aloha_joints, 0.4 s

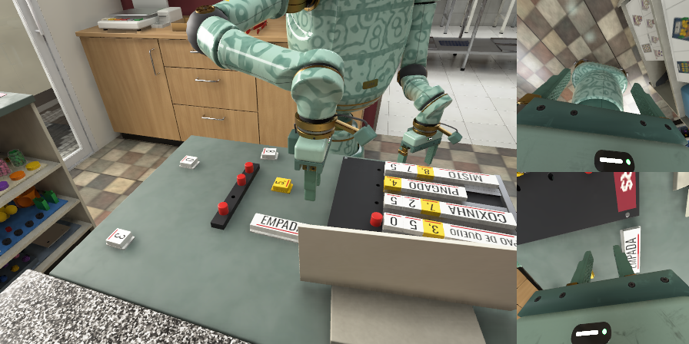R joints 77 65 -79 88 113 -100 7, 488 -431 931, 1 0 -100, 72 -70 1, 38. L joints 12 -1 -37 96 47 -126 82, 345 44 734, 0 0 -100, 0 -100 0, 110. Torso joints 343. Base. Camera 880 -706 1312, -75 31 -58, 42 91 -6
[0.216, -0.018, -0.646, 1.677, 0.829, -2.207, 1.435, 1.00, 1.350, 1.143, -1.372, 1.541, 1.969, -1.742, 0.126, 0.34, 0.343, 0.000, 0.000, 0.000]

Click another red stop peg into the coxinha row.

[0.216, -0.018, -0.647, 1.677, 0.828, -2.207, 1.435, 1.00, 1.265, 1.358, -1.320, 1.468, 2.005, -1.671, -0.191, 0.34, 0.343, 0.000, 0.000, 0.000]
